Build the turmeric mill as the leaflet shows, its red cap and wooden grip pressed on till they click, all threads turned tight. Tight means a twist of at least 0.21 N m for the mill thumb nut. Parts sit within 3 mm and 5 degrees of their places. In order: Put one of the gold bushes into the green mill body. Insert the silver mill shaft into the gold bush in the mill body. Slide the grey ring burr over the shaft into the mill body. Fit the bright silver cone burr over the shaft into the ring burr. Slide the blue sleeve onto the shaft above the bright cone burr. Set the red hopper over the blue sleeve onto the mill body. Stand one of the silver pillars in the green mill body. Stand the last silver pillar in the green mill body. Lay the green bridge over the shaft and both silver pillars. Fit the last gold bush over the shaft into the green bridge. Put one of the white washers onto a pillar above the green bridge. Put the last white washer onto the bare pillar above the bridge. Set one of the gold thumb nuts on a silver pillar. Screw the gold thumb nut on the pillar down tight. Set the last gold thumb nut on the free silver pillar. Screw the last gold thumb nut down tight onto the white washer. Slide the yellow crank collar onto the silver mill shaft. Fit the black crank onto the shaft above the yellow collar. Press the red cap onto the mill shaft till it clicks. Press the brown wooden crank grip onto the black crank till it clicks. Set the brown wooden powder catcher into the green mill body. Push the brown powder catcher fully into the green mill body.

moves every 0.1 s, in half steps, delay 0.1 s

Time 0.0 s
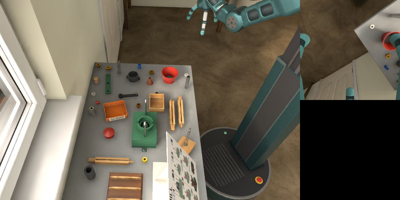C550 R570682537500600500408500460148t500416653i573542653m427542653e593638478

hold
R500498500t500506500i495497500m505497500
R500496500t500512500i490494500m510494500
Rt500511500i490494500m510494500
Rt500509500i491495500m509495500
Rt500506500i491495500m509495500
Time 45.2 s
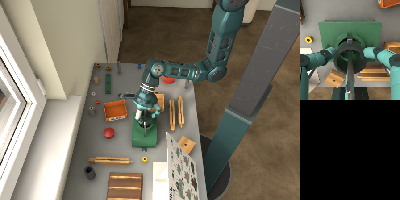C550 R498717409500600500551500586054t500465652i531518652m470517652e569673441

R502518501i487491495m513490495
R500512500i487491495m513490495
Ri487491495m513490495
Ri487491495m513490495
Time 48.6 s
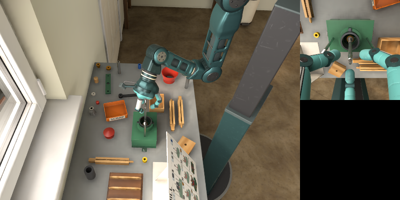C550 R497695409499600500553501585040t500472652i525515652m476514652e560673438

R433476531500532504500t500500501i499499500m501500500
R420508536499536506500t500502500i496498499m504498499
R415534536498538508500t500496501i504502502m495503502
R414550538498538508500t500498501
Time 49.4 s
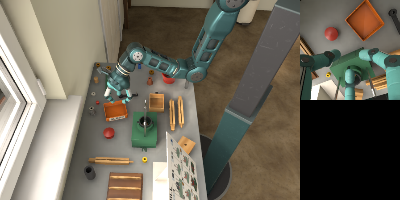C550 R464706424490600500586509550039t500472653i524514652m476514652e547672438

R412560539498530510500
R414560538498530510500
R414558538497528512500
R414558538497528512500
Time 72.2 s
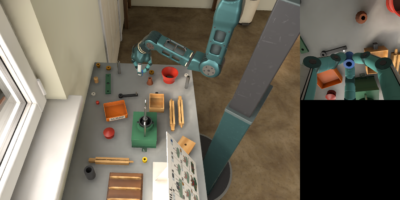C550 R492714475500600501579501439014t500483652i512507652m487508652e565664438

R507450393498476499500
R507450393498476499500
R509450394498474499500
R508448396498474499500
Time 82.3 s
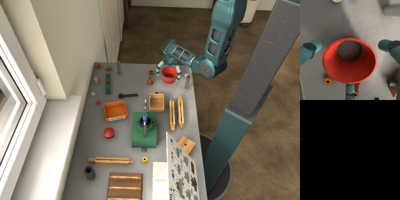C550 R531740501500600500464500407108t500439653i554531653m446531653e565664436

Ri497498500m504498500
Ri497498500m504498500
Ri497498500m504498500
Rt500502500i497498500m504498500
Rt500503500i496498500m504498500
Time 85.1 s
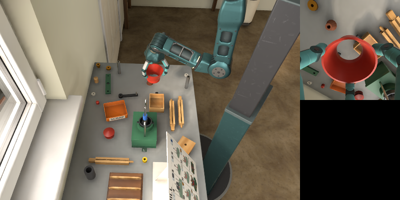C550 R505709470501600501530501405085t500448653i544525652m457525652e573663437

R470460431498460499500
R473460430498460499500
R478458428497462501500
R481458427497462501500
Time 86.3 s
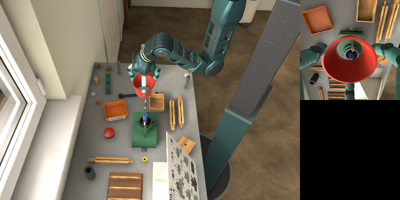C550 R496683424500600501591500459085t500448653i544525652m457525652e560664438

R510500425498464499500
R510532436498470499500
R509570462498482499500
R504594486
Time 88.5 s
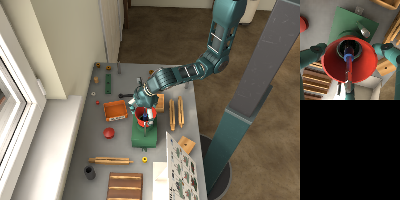C550 R498713409501600500598499482085t500448653i544525652m457525652e569664444

R500498500i485494498m515492497
Ri485494498
R500500500i485494498m515492498
R500502500i485494498m515492498
R500504500i485494498m515492498
R500504500i485494498m515492498
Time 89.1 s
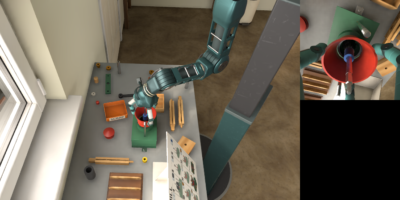C550 R498713409501600500598499482085t500448653i544525652m457525652e569664444

R502506501i485494498m515492498
R502506501i485494498m515492498
R500508500i485494498m515492498
R500508500i485494498m515492498
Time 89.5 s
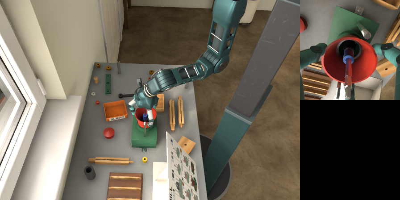C550 R499715409500600500598499482085t500448653i544525652m457525652e569664444

R500506500i485494498m515492498
Ri485494498m515492498
Ri485494498m515492498
Ri485494498m515492498
Rt500508499i488495498m512494498
R500502500t500503500i496498500m504498500
Rt500499500i501500500m499500500
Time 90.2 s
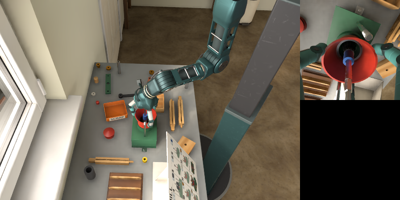C550 R499716409500600500598499482086t500448652i544525652m456525652e569664444

R500502500t500499500i501501500m499501500
Rt500498500i501501500m499501500
Rt500498500i502501500m498501500
Rt500494500i506503500m494503500
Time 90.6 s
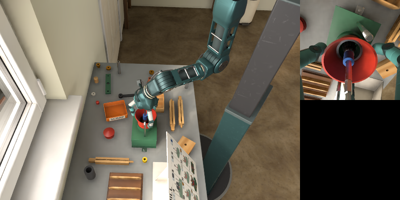C550 R499716409501600500598499482090t500445653i546526653m454526653e569664444

Rt500491500i508505500m491505500
R500498500t500494500m493504500
R500486500
R500470500
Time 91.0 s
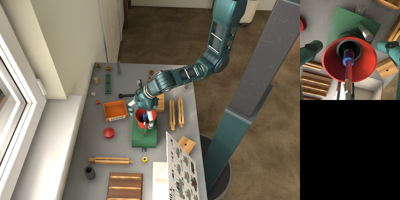C550 R499716409500600500598499482107t500437653i553531653m446531653e569664444

R500462500
R500462500501500498500
R500476500
hold
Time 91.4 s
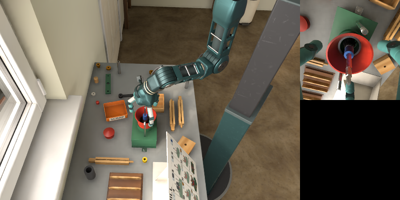C550 R499708409501600500598499482108t500438653i554531653m446531653e568664443

hold
R500476500t500505500i498499500m502499500
R500450500t500511500i493496500m507496500
R497424505500502500500t500513500i490494500m510494500
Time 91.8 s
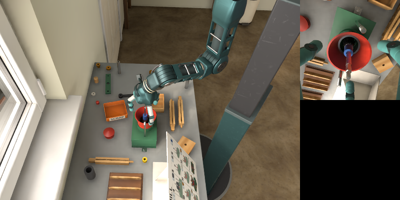C550 R499707409501600500598499482107t500439653i554531653m446531653e568664443

R494418517500504500500t500508500i490494500m510494500
R479440550500510500500t500504500i490494500m510494500
R467476582502516501500t500503500i490494500m510494500
R462506601503520499500t500508500i490494500m510494500
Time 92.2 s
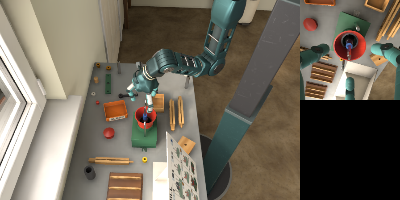C550 R496692415501600500597499477079t500451653i541523653m459524653e564664440

R461520603502520501500t500512500i489494500m511494500
R459526602500520500500t500512500i489494500m511494500
R460526601502520501500t500512500i489494500m511494500
R460526601502520501500t500512500i495497500m505497500
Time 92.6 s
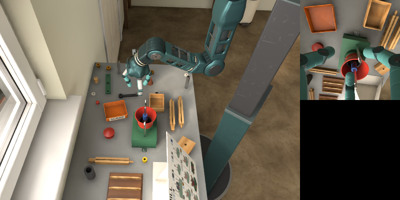C550 R488695437501600499593499463051t500464653i528516653m472516653e563664439

R460526601502520501500t500506500i496497500m505497500
R459526602502520501500i499499500m501499500
R459526602501520503500t500503499i494496498m506496498
R459526602501520503500t500502500i499499500m501499500
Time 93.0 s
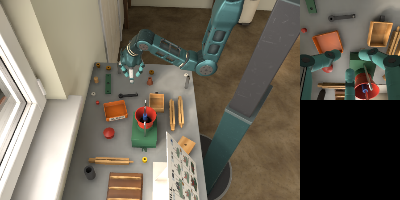C550 R479701458501600500587499451037t500472653i523513653m477513653e555664440

R459526602502520501500t500504499i496498499m505497499
R458526602502520501500t500501500i502501500m499501500
R458524600502520501500i501501500m498501500
R460524601502520501500
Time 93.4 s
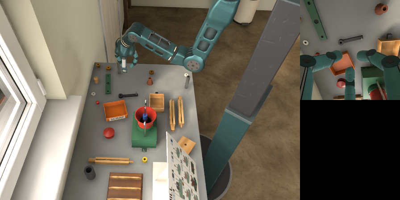C550 R471706479501600499579499439031t500475652i521512652m480512652e544662447

R460526601502522501500
R460526601504522502500
R458526600504520502500
R464530587502516501500
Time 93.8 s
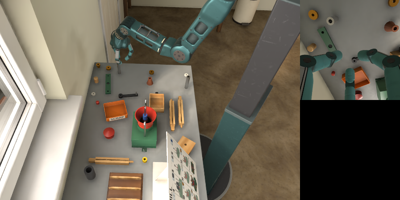C550 R463711500500600500569500428033t500475652i521512652m478513652e531656457

R471536568502514501500
R481538542
R490534517501504503500
R498524504
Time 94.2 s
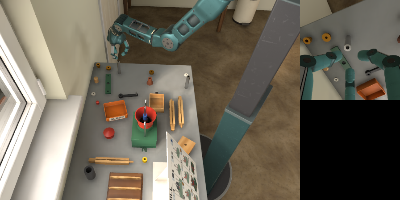C550 R458718512500600500563500422033t500475652i521512652m478513652e524651463

R500512500
hold
hold
hold
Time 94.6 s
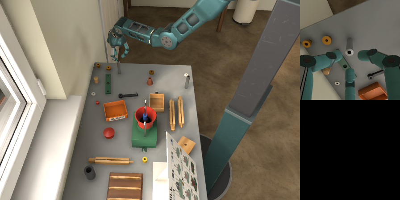C550 R458721512500600500562501422033t500475652i521512652m478513652e524651464

R499518497
R497536497
R496542498
R497536501501500498500
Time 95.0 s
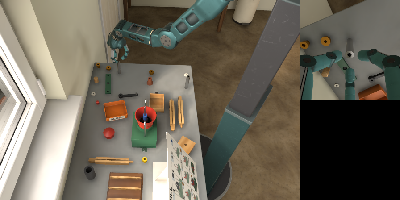C550 R457727512500600500563500422033t500475652i521512652m478513652e522649465

R499530502
R500526500
R500514500
hold
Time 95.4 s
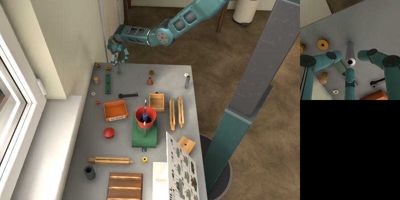C550 R457732512501600501563500422033t500475652i521512652m478513652e519647466

hold
Rt500502500i499499500m502499500
Rt500504500i497498500m504498500
Rt500504500
Rt500504500i497498500m504498500
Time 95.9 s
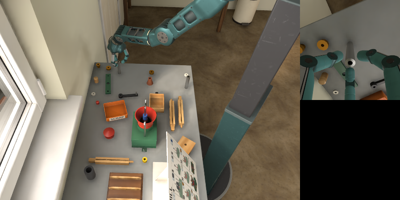C550 R457732512500600501562500422027t500479652i519511652m481511652e519647466

Rt500504500i497498500m504498500
Rt500504500i497498500m504498500
Rt500504500i497498500m504498500
Rt500504500i497498500m504498500
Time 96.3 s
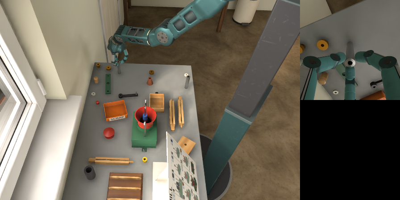C550 R457732512500600501562500422018t500483652i516509652m485509652e519647466

Rt500504500i497498500m504498500
Rt500499500i499499500m500500499
Rt500504498i495497498m505497497
Rt500508496i490494495m510494494
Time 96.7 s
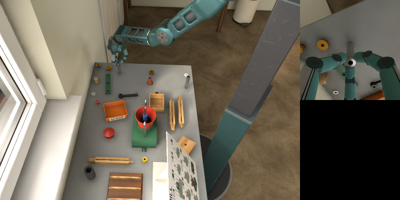C550 R457732512500600501562500422016t500484653i515508652m486508652e519647466

R500496500t500511494i487492492m514492492
R501476498
R502452492500498500500t500510495i488493493
R510436469500492500500t500508497i490494495m511494495
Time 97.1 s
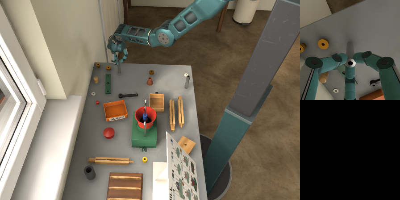C550 R457727512500600501563500422013t500486651i513508652m487508652e522650464

R520434443500486500500t500506498i492496496m509495496
R529438419500480500500t500508497i491495495m510494495
R532446407498478499500t500509496i490494494m512493494
R535452401498476499500t500510495i488493493m513492493
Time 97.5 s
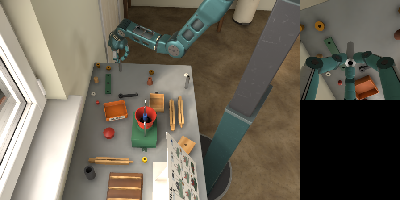C550 R463714497500600501572501430014t500486652i514508652m487508652e534658454

R532454402498476499500
R533454401498476499500
R533456401499478497500
R535456401499478497500
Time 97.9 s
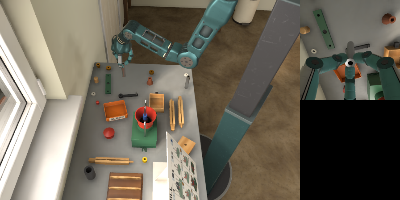C550 R469705477500600501582501443013t500486652i514508652m487508652e545662445

R535454401498476499500
R533454401498476499500
R533456401498476499500
R533454401498476499500
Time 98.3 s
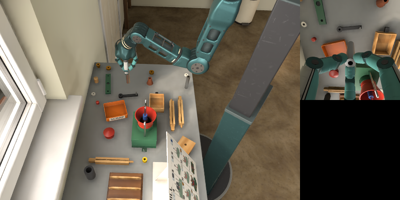C550 R476695457500600501591501458013t500486652i514508652m487508652e553664440

R532454402498476499500
R532454402498478499500
R533456401498478499500
R533456401499476497500
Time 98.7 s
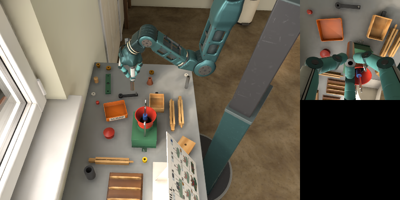C550 R483686437499600501596501473013t500486652i514508652m487508652e556664438

R531454400499476497500
R531454400498476499500
R531456400498478499500
R534462397498476499500
